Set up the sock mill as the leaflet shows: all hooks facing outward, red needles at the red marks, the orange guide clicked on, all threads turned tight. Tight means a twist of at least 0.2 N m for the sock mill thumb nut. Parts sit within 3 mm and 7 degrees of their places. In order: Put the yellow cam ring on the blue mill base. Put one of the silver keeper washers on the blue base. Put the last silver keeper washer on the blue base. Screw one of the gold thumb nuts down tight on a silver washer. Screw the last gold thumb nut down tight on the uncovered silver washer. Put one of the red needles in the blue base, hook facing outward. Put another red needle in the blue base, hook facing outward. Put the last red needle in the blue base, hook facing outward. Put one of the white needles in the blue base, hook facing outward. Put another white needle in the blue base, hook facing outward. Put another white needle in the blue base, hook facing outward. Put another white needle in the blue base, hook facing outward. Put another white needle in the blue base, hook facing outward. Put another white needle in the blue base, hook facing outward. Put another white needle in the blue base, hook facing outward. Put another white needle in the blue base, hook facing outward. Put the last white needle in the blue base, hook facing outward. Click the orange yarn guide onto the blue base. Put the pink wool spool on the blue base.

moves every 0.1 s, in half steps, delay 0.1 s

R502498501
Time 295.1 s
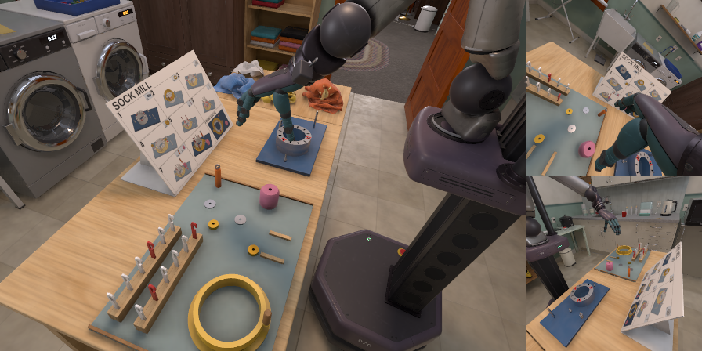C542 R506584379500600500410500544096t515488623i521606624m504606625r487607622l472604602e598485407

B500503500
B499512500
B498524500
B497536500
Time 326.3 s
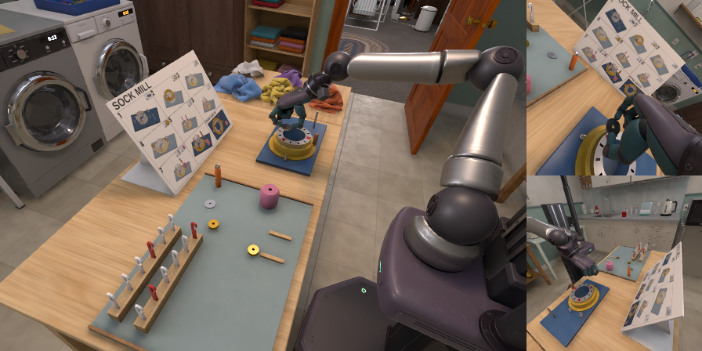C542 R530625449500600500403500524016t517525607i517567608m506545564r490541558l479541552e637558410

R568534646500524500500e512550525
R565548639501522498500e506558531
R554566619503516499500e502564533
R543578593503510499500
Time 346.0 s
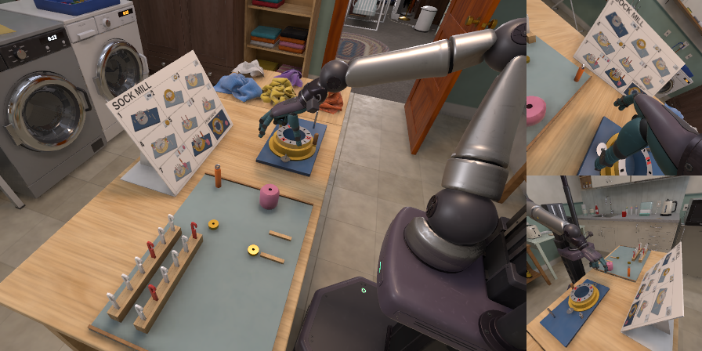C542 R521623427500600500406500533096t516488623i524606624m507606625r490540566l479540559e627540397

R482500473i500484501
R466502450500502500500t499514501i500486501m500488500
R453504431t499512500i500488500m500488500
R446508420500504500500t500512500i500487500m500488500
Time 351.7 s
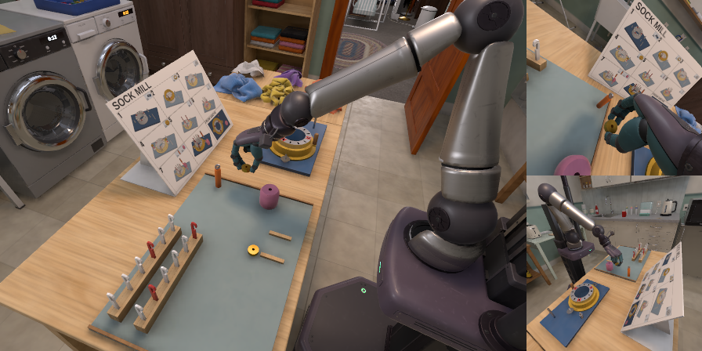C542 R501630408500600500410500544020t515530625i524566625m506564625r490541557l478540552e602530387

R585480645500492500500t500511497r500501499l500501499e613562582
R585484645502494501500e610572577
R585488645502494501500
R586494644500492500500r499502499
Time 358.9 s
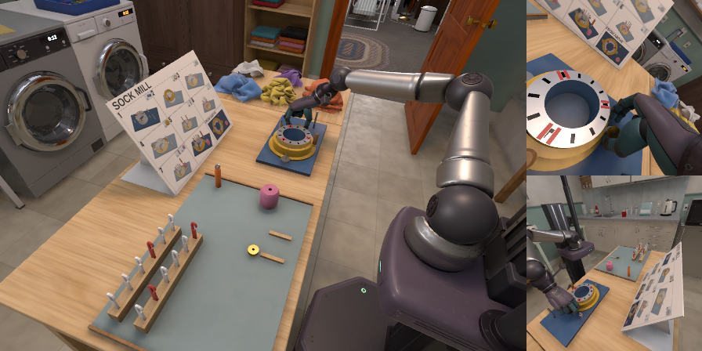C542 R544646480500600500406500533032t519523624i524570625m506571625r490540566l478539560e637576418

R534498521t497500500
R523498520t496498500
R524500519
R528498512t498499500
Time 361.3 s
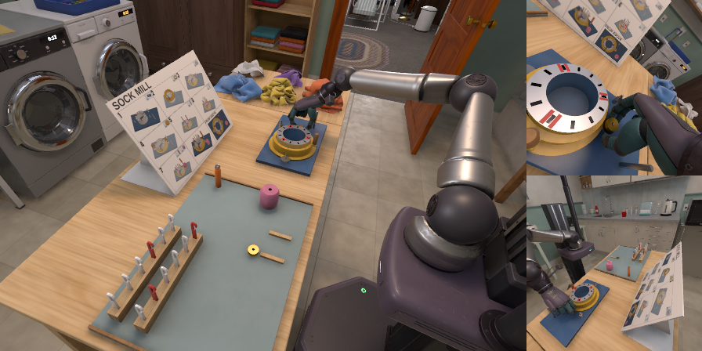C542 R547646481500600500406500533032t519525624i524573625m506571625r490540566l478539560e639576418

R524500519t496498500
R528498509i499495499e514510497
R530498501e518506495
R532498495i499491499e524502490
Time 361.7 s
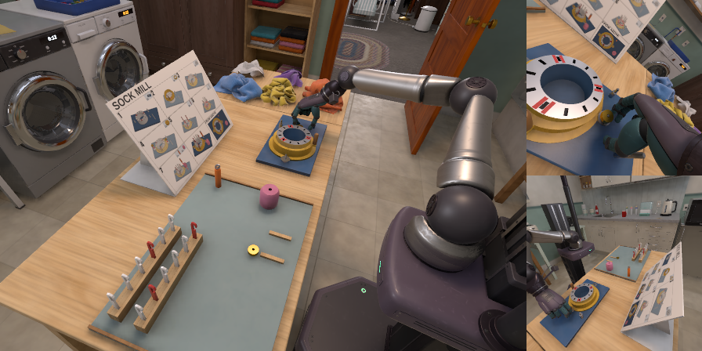C542 R551646484499600500406500533036t515523624i524577626m506571625r490540566l478539560e641578418

R526498494i500489499e520502492
R497498512i500488499e489510509
R458498529i501491499e452520528
R423500525e430514532
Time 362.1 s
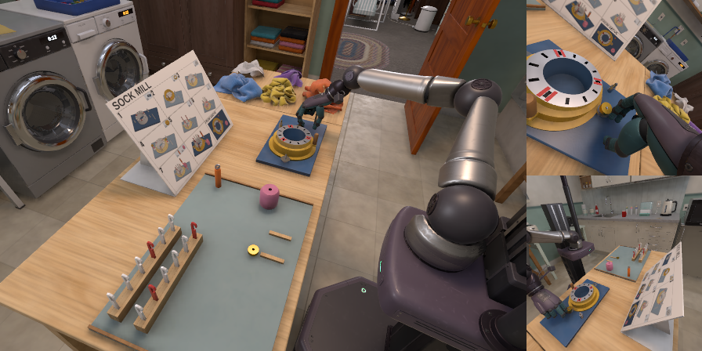C542 R551646486499600500406500533031t515523624i523566625m506571625r490540566l478539560e640579419

R411500502i501503500e431504526
R441498484i500505501
R480496479i500506501
R509496477
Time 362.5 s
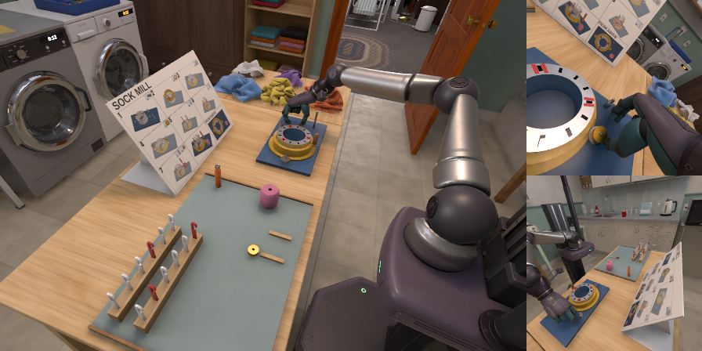C542 R541647486500600500406500533033t512522624i524569625m506571625r490540566l478539560e632579422

R514498476t503501500
R510498471
R503498471t506499501
R495498468t508500501
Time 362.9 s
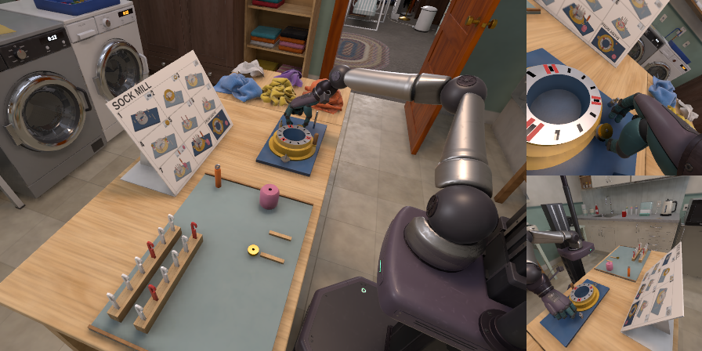C542 R543646483500600500406500533035t510521624i524571626m506571625r490540566l478539560e635577420

R491498470
R502498482t508505500
R517498500
R523498509t502506499
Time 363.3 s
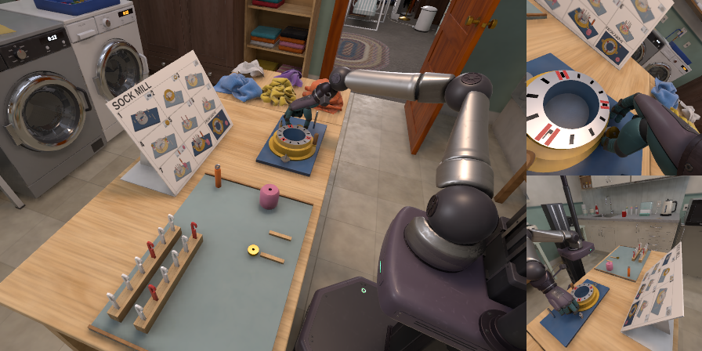C542 R542646480500600500406500533035t518521625i524571626m506571625r490540566l478539560e636576419

R515498506t500504499
Rt497500500
Rt496498500
hold
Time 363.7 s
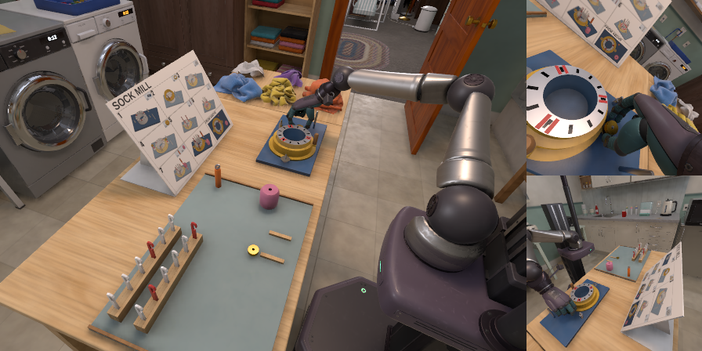C542 R544646481500600500406500533032t517524624i524571626m506571625r490540566l478539560e637576419

hold
R509498497
R517498497
R521498505
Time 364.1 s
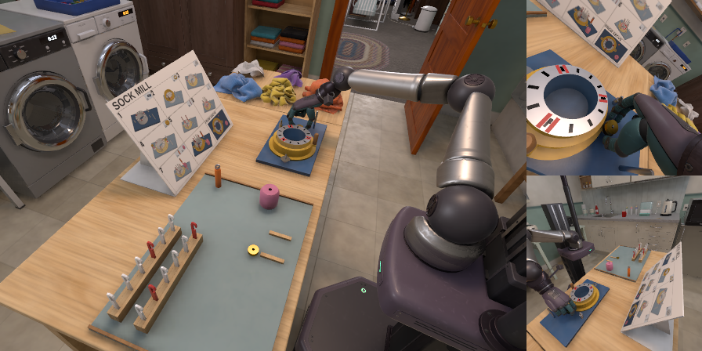C542 R546646481500600500406500533033t516523624i524571626m506571625r490540566l478539560e638576418

R520498514
R521500519
R524498519i499496499
R527498511
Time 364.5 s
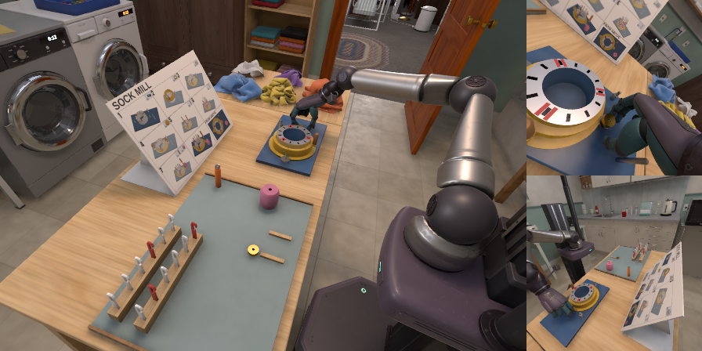C542 R549647483500600500406500533036t516523624i524576626m506571625r490540566l478539560e639577418

R528498502i499493499e519506494
R531498494i499491499e524504490
R526498494i500490498e520504492
R497498512i500489498e489512509
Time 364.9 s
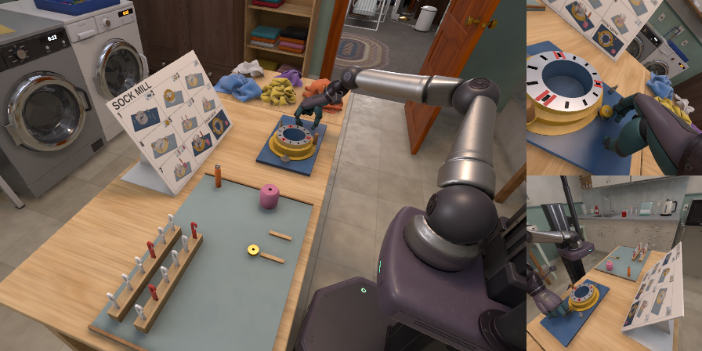C542 R554647484500600500406500534034t516523624i523572625m506571625r490540566l478539560e643578417

R458498529i501493499e453518526
R423500525i500501500e430512532
R411500502i500504501e431502526
R441498484i500505501
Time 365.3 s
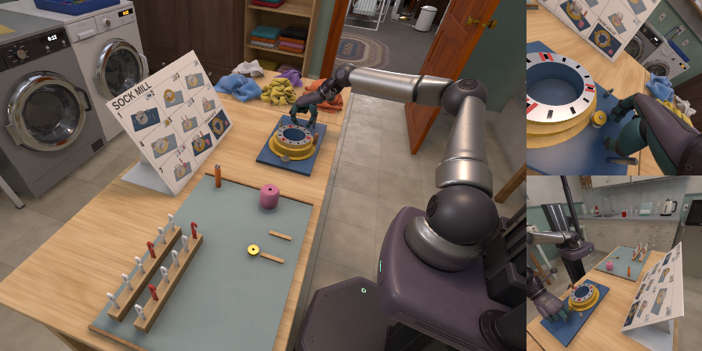C542 R544647488500600499406500533032t515523624i523568625m506571625r490540566l478539560e633580421

R480496479
R510496478
R514498476
R509498472
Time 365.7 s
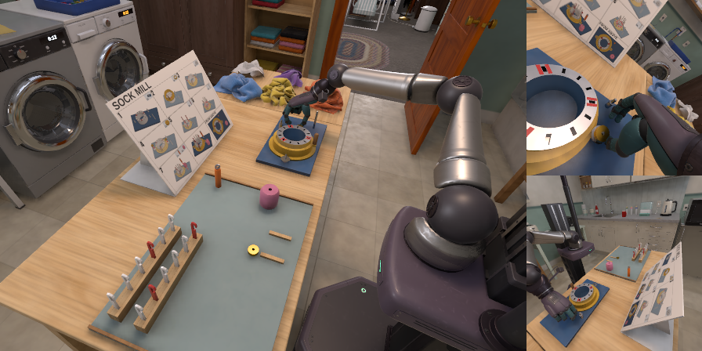C542 R542647485500600500406500533032t511523624i523570625m506571625r490540566l478539560e634578421

R501498470t505499500
R495498468t507501500
R493498468
R512498482t508505500
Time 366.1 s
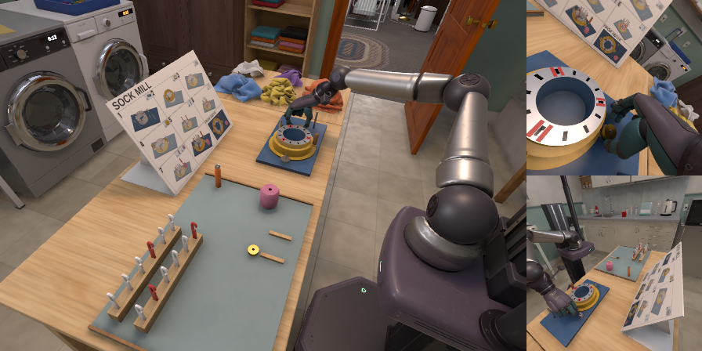C542 R542646481500600500406500533038t512518624i523571625m506571625r490540566l478539560e635576420

R534498499t505507500
R543498515
R534498521t498501500
R523498520t497499500
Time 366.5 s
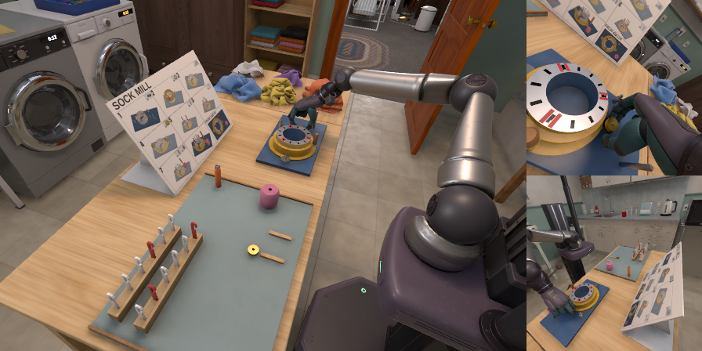C542 R547646481499600500406500533033t518525624i524573626m506571625r490540566l478539560e639576418

R524498519t497498500e509514501
R527498511t498499500i500495499e514512497
R529498503i500493499e519506494
R532498495e522498489
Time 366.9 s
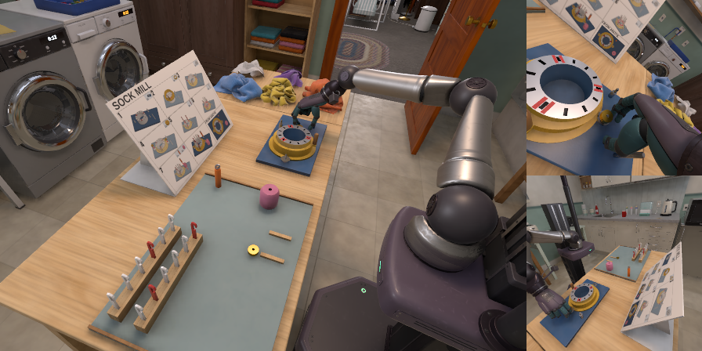C542 R551646484499600500406499533036t515523624i524577626m506571625r490540566l478539560e641578418

R526498494i499490499e518498491
R498498511i499489498e489510509
R458498529i500491499e453520526
R423500525e430514532
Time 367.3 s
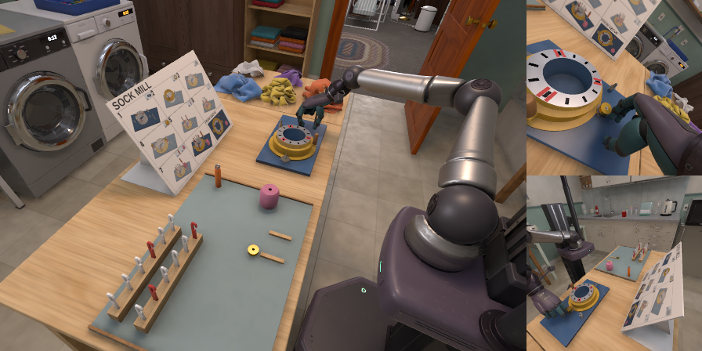C542 R551646486499600500406500533031t515523624i523566624m506571625r490540566l478539560e640579419

R411500502i501503501e431502526
R439498483i500505501e462492510
R480496479e494490498
R510498478e516490491
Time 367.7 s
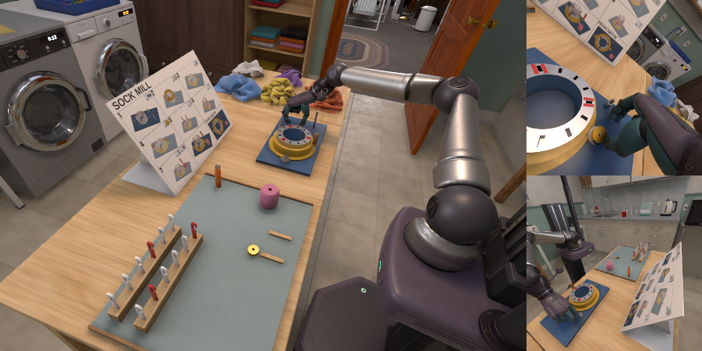C542 R540646487500600500406500533033t513522624i524569625m506571625r490540566l478539560e632580422

R514498476i500501500e521490490
R509498472t504499500e518488491
R501498470t506499500e513488492
R495498468t507500500e508486491
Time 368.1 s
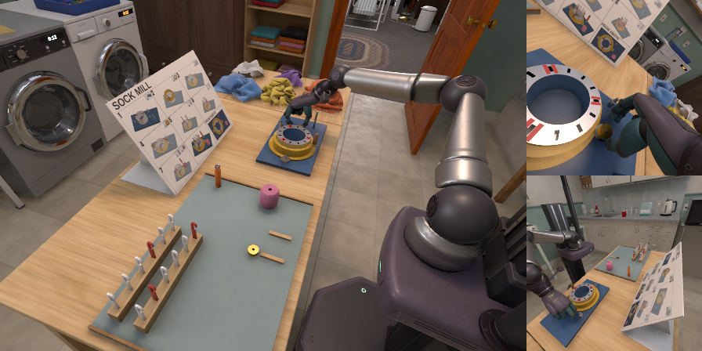C542 R542646484500600500406500533034t510522624i523570626m506571625r490540566l478539560e634578420

R493498468t508502500e506486492
R512498482t508505500e516494491
R536498498t506507500e528502490
R543498515e526510494
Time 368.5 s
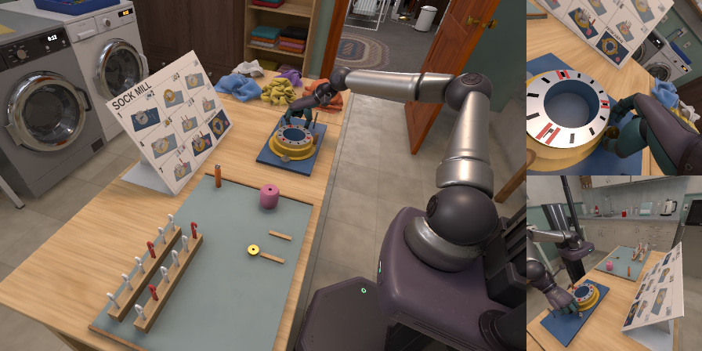C542 R544646480500600500406500533033t518523624i523571626m506571625r490540566l478539560e637576418

R534498521t498501500e516514499
R523498520t496499500e506512502
R524498519e507510500
R527498511i500495499e512504496
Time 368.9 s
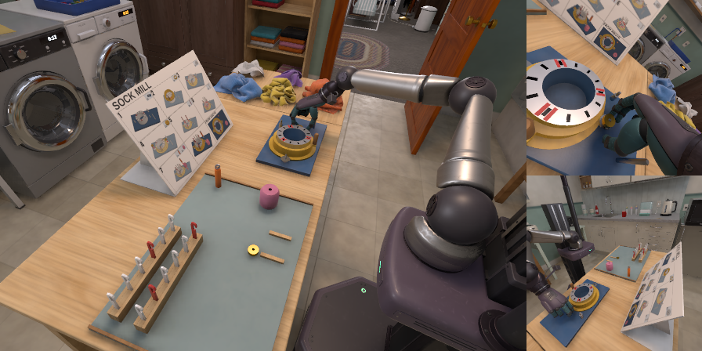C542 R549646483499600500406500533035t516524624i524575626m506571625r490540566l478539560e639578418

R529498503i500494499e519504494
R532498495i499492499e521498490
R528498495i499490498e518500491
R497498512i500488498e487508508
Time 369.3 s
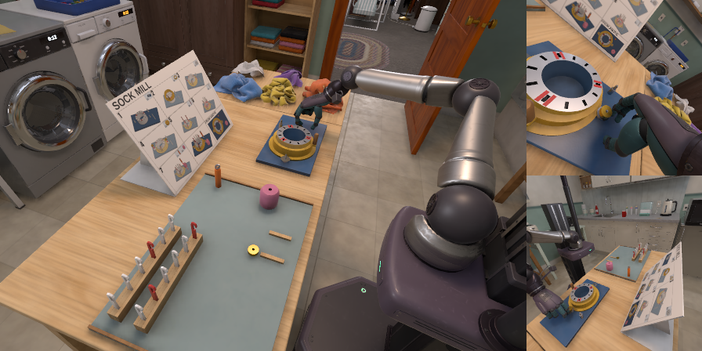C542 R554646484499600500406500534034t515523624i523573626m506571625r490540566l478539560e643578417

R458498529i500491498e450516527
R423500525i500498500e429514534
R411500502i500503501e431504526
R441498484i500505501e463494511
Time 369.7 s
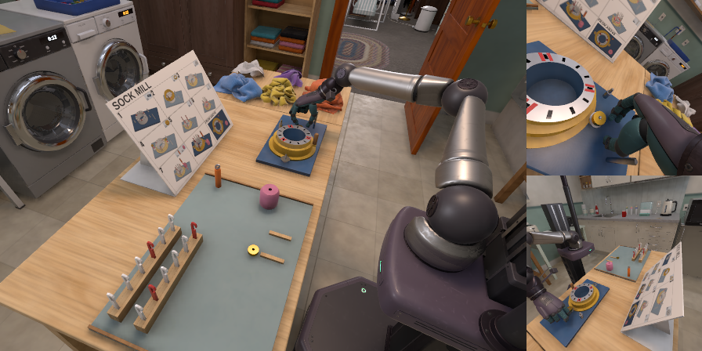C542 R544647488500600499406500533031t515523624i523566624m506571625r490540566l478539560e633580421

R480496479e494488498
R510498478e517492492
R514498476
R509498472t503498500
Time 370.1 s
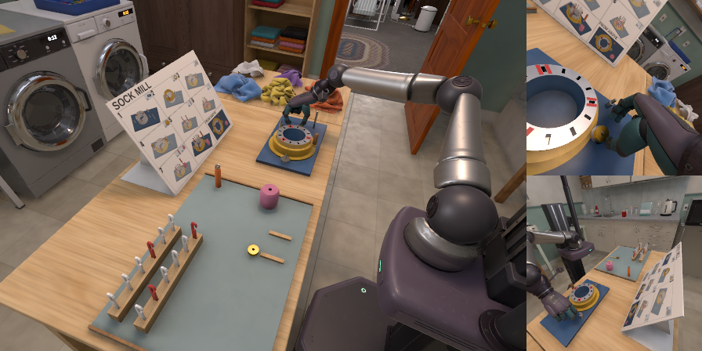C542 R542646485500600500406500533031t511524624i523570625m506571625r490540566l478539560e634578421

R503498471t505498500
R495498468t507500500
R493498468t508502500
R504498483t508504500
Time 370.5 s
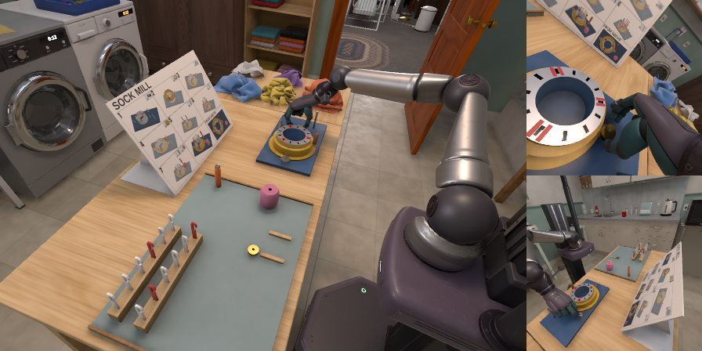C542 R542646481500600500406500533038t514518624i523570625m506571625r490540566l478539560e636576419

R517498500t506506500
R523498509t502506500
Rt499503500
Rt497500500
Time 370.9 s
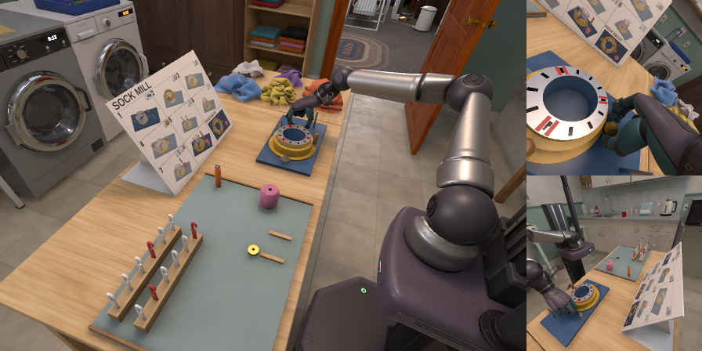C542 R545646481500600500406500533031t519524624i523570625m506571625r490540566l478539560e637576419

Rt496499500
hold
Rt498499500
R504498498
R512498496
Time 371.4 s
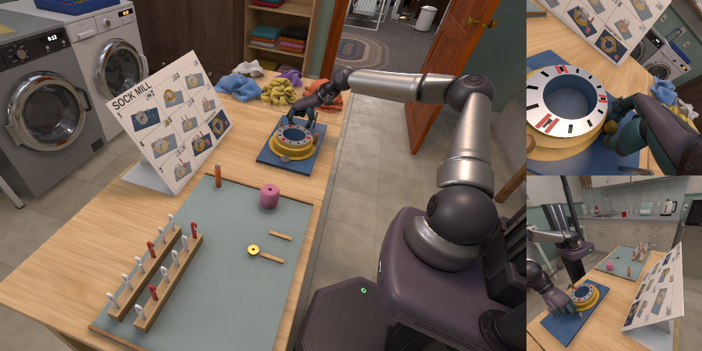C542 R545646481500600500406500533032t515524624i523570625m506571625r490540566l478539560e638576419

R519498501
R520498509
R520498516
R523498520i500498500
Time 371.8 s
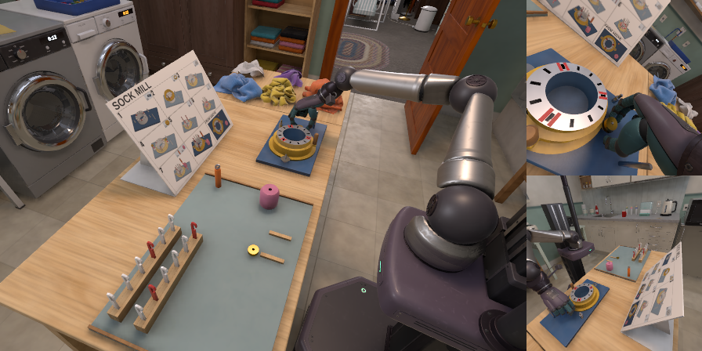C542 R547646482500600500406500533034t515523624i524573625m506571625r490540566l478539560e639577418

R526498515i500496500
R529498508i500494500
R530498499i499492499
R532500493i499491499
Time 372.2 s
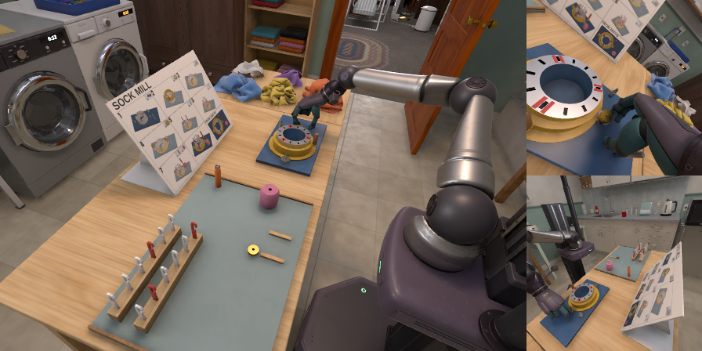C542 R551646484499600500406499533036t515523624i524577626m506571625r490540566l478539560e641578418

R513500502i499489498
R479498524i500490498e470518519
R438498530i500497499e440520531
R412498515i501503501e428512531
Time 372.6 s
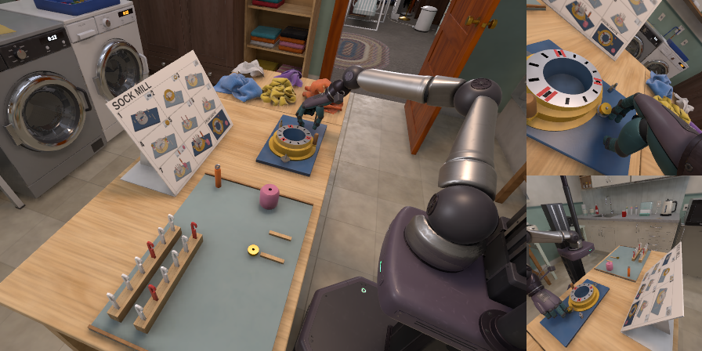C542 R551646487500600500406500533031t515523624i523566624m506571625r490540566l478539560e638580420

R424500491i501504501e446498519
R460498480i500504501e478490504
R497496479i500502500e506488495
R515498479t501500500e521492490
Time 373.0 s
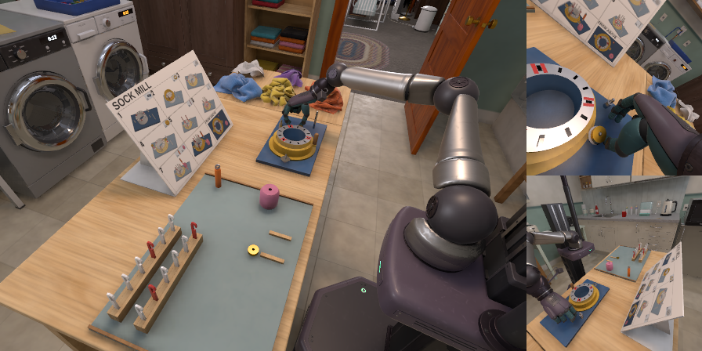C542 R540647487500600500406500533033t514523624i524570625m506571625r490540566l478539560e631579422

R515498474
R508498471t504498500
R498498467
R491498467t506500500
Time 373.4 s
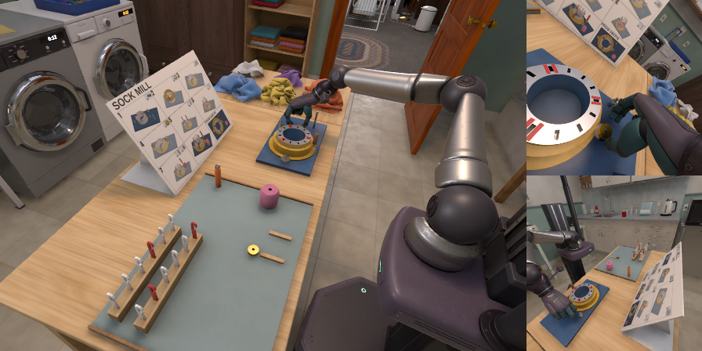C542 R543646483500600500406500533035t511521624i524571625m506571625r490540566l478539560e635577420

R500498476t507503500
R524498490t507505500
R540498508t504506500
R538498519t500503500
